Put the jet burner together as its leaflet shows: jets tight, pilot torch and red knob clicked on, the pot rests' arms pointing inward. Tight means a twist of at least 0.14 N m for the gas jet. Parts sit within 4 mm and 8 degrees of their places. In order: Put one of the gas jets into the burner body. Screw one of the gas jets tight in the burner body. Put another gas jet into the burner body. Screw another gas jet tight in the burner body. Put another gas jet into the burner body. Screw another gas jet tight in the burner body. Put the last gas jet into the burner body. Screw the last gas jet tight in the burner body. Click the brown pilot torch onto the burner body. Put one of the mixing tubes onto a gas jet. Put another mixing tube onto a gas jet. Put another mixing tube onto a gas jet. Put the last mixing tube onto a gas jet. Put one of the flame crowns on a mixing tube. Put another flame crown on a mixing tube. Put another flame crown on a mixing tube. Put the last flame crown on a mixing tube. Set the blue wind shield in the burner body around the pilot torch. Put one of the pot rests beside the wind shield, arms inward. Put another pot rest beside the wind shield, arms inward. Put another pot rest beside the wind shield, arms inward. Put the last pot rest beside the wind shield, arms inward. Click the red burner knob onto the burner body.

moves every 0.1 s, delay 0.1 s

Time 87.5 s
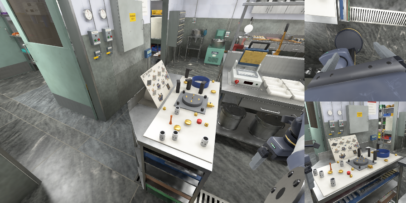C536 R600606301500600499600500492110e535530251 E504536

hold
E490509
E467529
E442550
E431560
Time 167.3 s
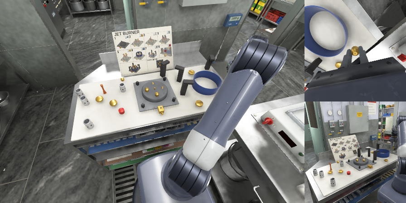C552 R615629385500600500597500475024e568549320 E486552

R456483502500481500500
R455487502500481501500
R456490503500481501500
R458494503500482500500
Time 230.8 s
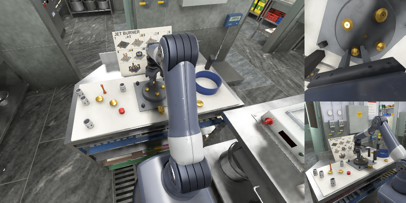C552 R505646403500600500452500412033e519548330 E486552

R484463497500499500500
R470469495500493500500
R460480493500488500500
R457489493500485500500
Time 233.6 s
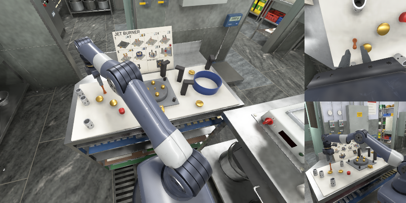C552 R424635393500600500552500415033e479570329 E486552

R502519501
R501519499
R501515499
R501509499
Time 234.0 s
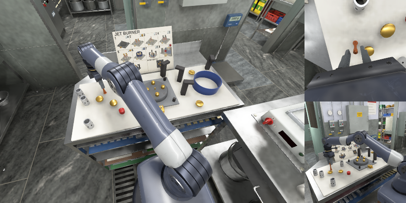C552 R424643394500600500552500415033e479572330 E486552

hold
hold
R501498500500500501467
hold
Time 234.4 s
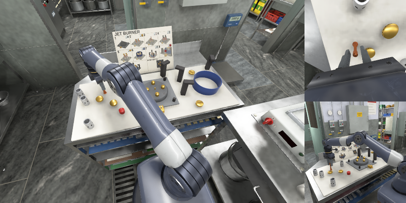C552 R424646394500600500552500415033e479572331 E486552

hold
R501499499
hold
hold
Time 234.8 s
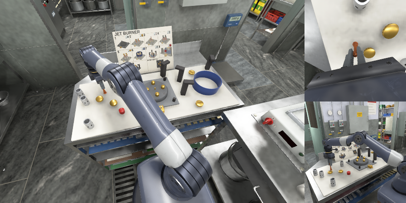C552 R424645394499600500552500415013e479572331 E486552

R502492499
R504482499
R513469499
R523462499
R535464499
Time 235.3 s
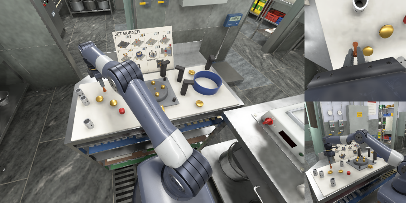C552 R427638394499600500552500415013e481568329 E486552

R544471498
R551478498
R553484499
R554489499500500499500
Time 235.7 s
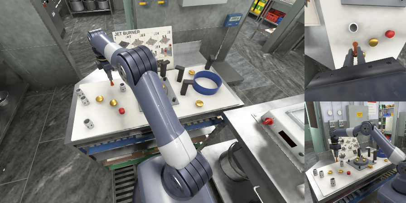C552 R444626393499600500552500415013e493553325 E486552

R555492498
R554495498
R555496498
R554498498
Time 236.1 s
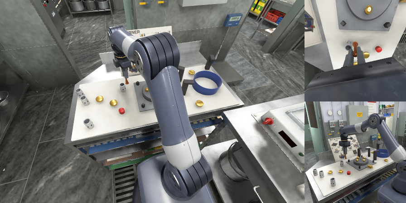C552 R468622392499600500553500415013e506543319 E486552

R554500499
R554503499
R554506499
R546510498
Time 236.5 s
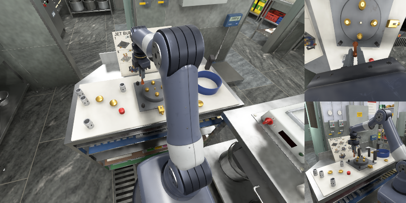C552 R492623392499600500553500415013e516538315 E486552

R538514499
R522515499
R508512499
R502507499
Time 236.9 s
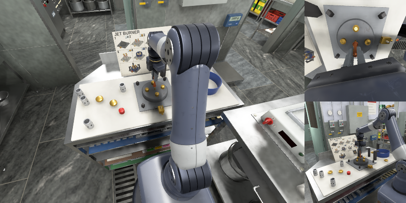C552 R507628391499600499553500415013e522537315 E486552

hold
hold
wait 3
R500499500
hold
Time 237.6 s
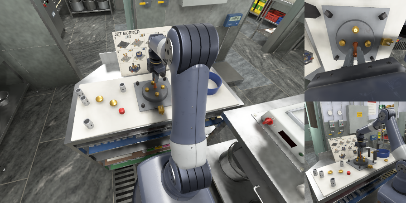C552 R508630391500600499553500415013e522537316 E486552

R500500499
hold
R500499499
hold
R501500500
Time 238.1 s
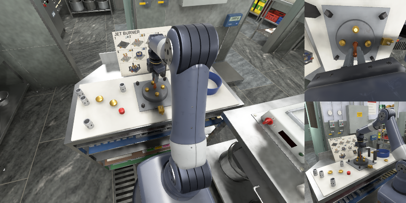C552 R507630391500600499553500415013e522537316 E486552

R501502500
R501504499
R501504499
R501504499
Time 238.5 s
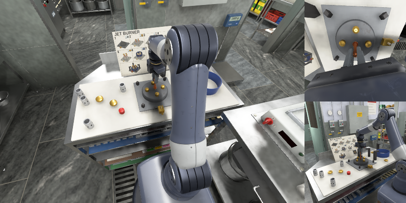C552 R507632391500600499553500415013e522537316 E486552

R500505499
R500506499
R501505499
R501505499
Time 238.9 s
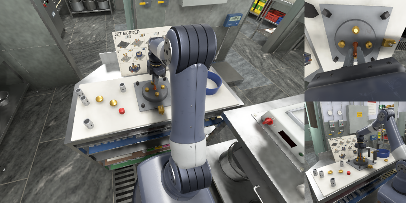C552 R507634391500600499553500415013e522538317 E486552

R500505499
R500505499
R500508500
R500510500
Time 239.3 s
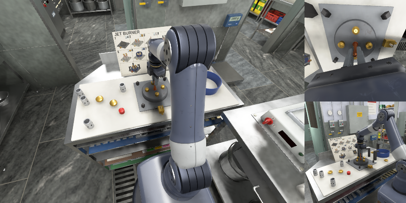C552 R507635391500600500553500415013e522538318 E486552

R500510499
R500510499
R500510499500501500500
hold
R500510499500500500500
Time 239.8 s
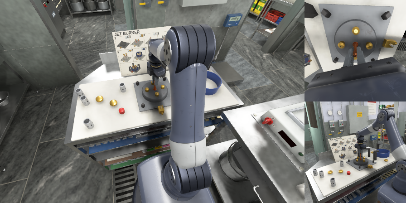C552 R507636392500600500552500415013e522538318 E486552

R500505499
R500499499
R500497499
hold
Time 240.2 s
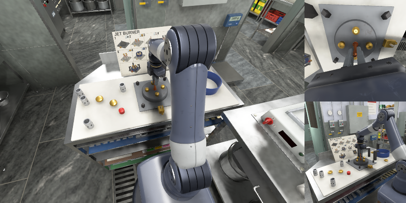C552 R508635391500600500552500415013e522538317 E486552

hold
R501499499
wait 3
R500499499500500500510
R500499499500500500509
hold
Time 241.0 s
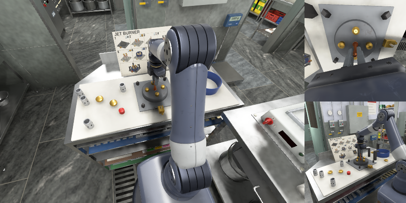C552 R508635391500600500552500415016e522538317 E486552

hold
R501498499
R501491499
R500481500
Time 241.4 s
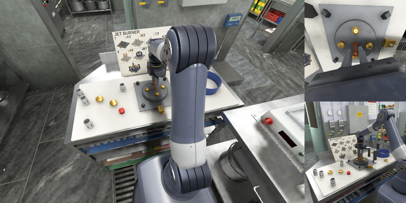C552 R508635391500600500552500415022e522538317 E486552

R497467500
R492456500500498500531
R482454501500492500500
R471460502500486500500
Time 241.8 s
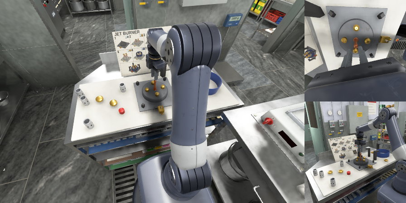C552 R506622392500600500553500415024e522535313 E486552

R462472504500483500500
R457485504500482500500
R455495504500482500500
R456501505500482500500
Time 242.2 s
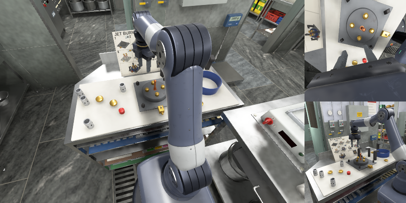C552 R490609393500600500572500430053e516537314 E486552

R457506505500481501500
R457511504500481501500
R460518504500482500500
R463526504500482500500
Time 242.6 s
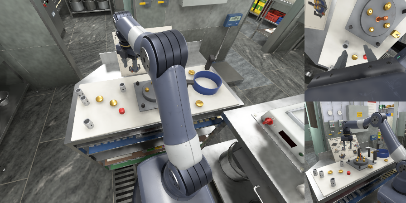C552 R471611396500600500588500453053e507543320 E486552

R470536503500483501500
R476543502500484501500
R484543501501490501500
R492538500501496500500
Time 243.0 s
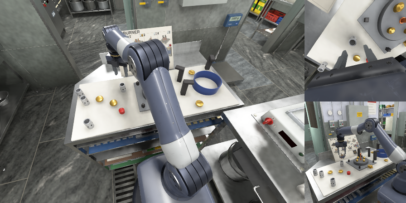C552 R457627398500600499598500478053e498552326 E486552

R498528499
R500517499
R501507499500500501500
hold
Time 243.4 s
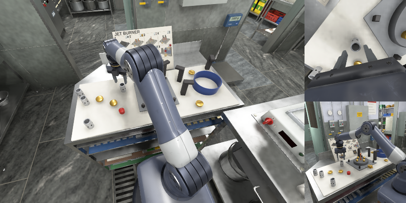C552 R454640398501600500598499482053e495556329 E486552

hold
hold
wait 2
R502498499
hold
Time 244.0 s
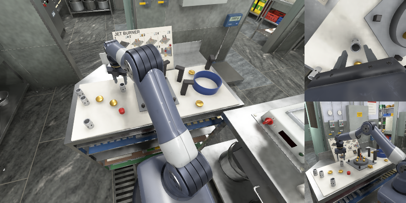C552 R454640398500600500598500482053e495556329 E486552

hold
hold
R502505500
R502512500
R502516500
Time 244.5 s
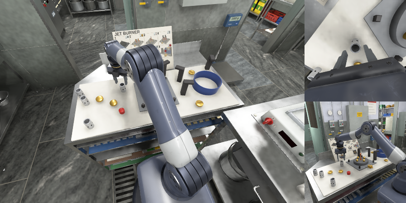C552 R455642398500600500598500482053e496556329 E486552

R501517500
R501514499
R501509499
hold
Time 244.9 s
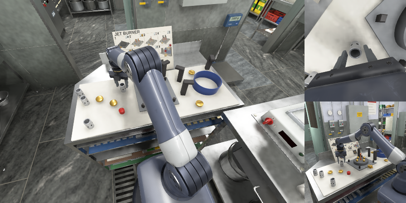C552 R455649398500600500598500482053e495558331 E486552

hold
R501499499500500500460
R501499499500500500460
R501499500500500500460
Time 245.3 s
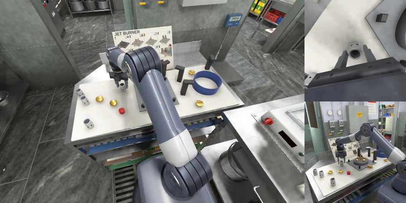C552 R455649398500600499598500482045e495559331 E486552

R501499500500500500460
hold
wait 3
R502492499
R503482499
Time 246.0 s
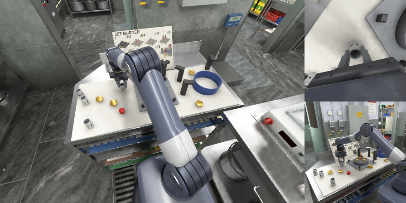C552 R455649399500600499598500482035e494559331 E486552

R510468500
R520459502
R533462504
R544471505
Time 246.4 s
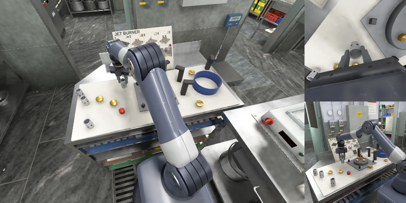C552 R459638399500600500598500482035e498554328 E486552

R551483505500500500500
R553492505
R555497506
R554499506
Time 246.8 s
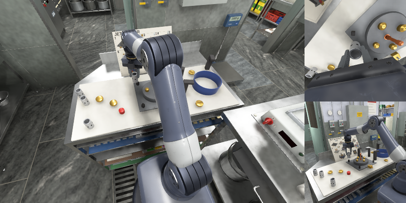C552 R480630401500600499598500482035e509547326 E486552

R549501505
R541502503
R528503502
R516504501
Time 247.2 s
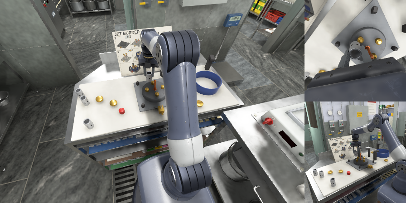C552 R500630403500600499598500482035e518544325 E486552

R507502500
hold
R501498499
hold
hold
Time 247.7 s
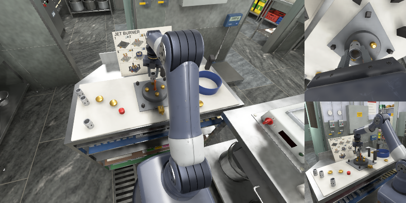C552 R505632404500600499598500482035e520544326 E486552

R500500500
R500502500
R501503499
R501504499
R501504499
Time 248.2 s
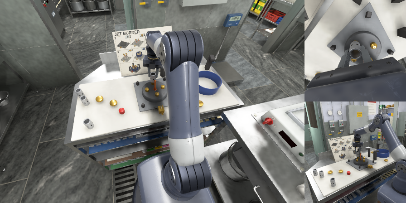C552 R505633404500600499598500482035e520545326 E486552

R501504499
R501504499
R500505499
R500504499
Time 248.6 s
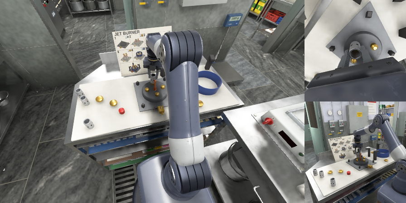C552 R505635404500600499598500482035e520545327 E486552

R501503499
R501504499
R500504499
R500504499
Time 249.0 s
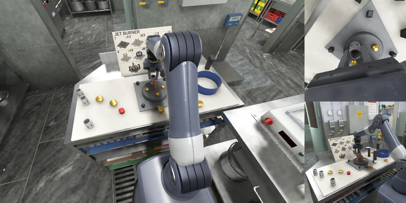C552 R505638404500600499598500482035e520546328 E486552

R501504499
R501502499
hold
hold
R501499499
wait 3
R500499499500500500510
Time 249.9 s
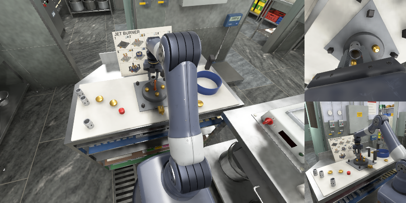C552 R505639404500600499598500482035e520546328 E486552

R500499499500500500508
hold
hold
R501497499
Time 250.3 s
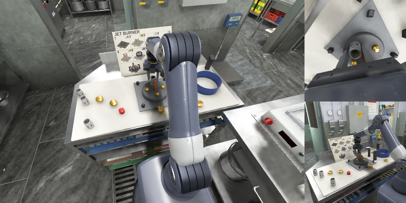C552 R505639404500600499598500482043e519546328 E486552

R501491499
R500480499
R497466496
R489460489501499500509
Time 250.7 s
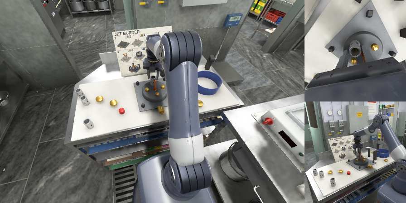C552 R505635404500600499598500482043e520545327 E486552

R476469478500498500500
R465481469500496500500
R460491465500495500500
R461496464500494500500
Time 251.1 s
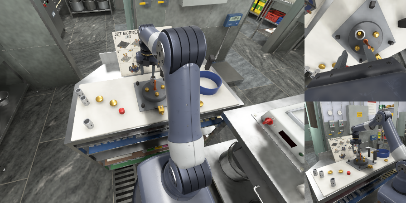C552 R495622395500600500599500485052e517539318 E486552

R460499464499494500500
R459500463499494501500
R461500464500493501500
R460499464500493500500
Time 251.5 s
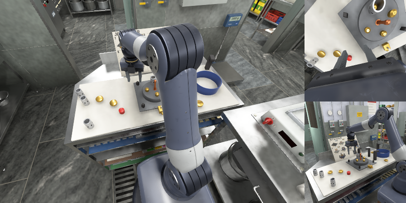C552 R477622380500600500600500494052e512535309 E486552

R459499464499493500500
R460500464499493501500
R460500464500493501500
R460501464500493500500
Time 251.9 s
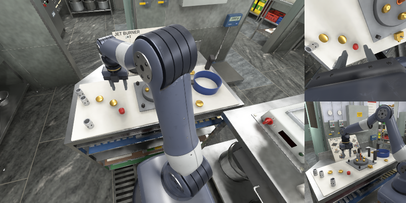C552 R458622365500600500600500505052e506534302 E486552

R461503464500493500500
R460505464499493501500
R461507465499494501500
R461511466500495501500
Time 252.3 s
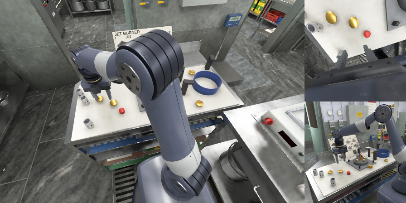C552 R440623350501600500599500516052e499534298 E486552

R462517466500495501500
R467522469500496500500
R475526477
R484527485
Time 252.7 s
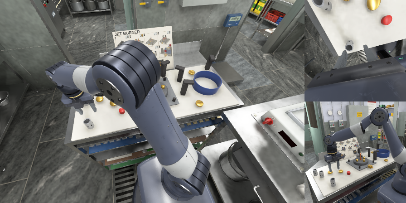C552 R423630336501600500597499523052e489538295 E486552

R493521493499500501500
R499512498
R501505499
hold
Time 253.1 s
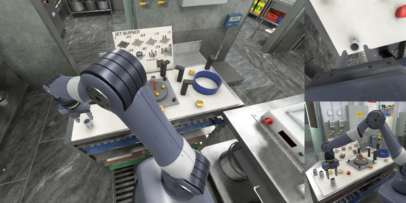C552 R419640332500600499597500523052e484541296 E486552

hold
R500505502
R500512503
R500516502
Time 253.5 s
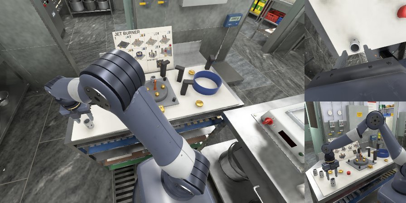C552 R418642332500600499597500523052e483542296 E486552

R501517500
R501514500
R501509500
R501504500
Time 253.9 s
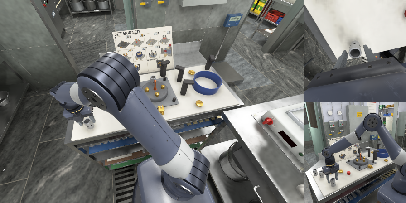C552 R418649332500600499597500523052e481544298 E486552

hold
hold
R501499500500500500460
R501499500500500500460
R501499500500500500460
